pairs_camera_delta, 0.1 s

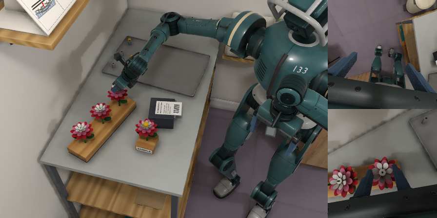R -199 -99 1436, -48 30 82, 52 -66 55, 43. L 309 89 970, 0 65 76, -69 -55 47, 110. Base. Camera 1197, 0 -65 -76

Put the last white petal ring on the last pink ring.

R: position x=-1 y=+2 z=+1 grip=-10 | L: position x=+0 y=+0 z=+0 | base forward=+0 left=+0 turn_left=+0.0
